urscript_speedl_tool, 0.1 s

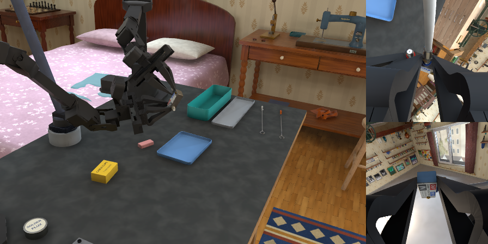R -31 391 908, 97 -15 21, -24 -20 95, 24. L -17 353 935, 67 63 -40, 69 -72 2, 12. Camera 1373, 2 43 90, 100 -4 0

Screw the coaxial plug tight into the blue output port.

speedl(in_tool([0.000, 0.000, 0.000, 0.00, 0.00, 0.00]), a=5) # right
rq_move(201) # right
speedl(in_tool([0.000, -0.002, 0.000, -0.17, -0.02, 0.17]), a=5) # left
rq_move(153) # left
